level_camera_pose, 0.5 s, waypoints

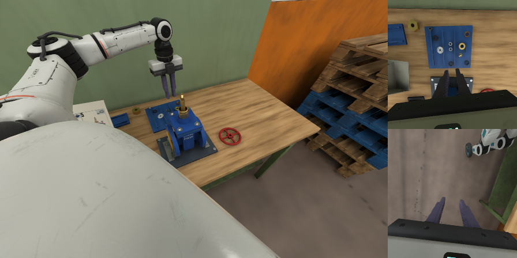R 650 203 -219, 0 100 0, -44 0 90, 45. L -114 366 544, 0 100 -1, 84 1 55, 22. Base. Head 40 49. Camera 1331, 0 75 66, 100 0 0
R663551195500600500456500590045 L472592386500600499584501555022 B500500500 E500500

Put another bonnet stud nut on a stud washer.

L461608401500600500538500592022
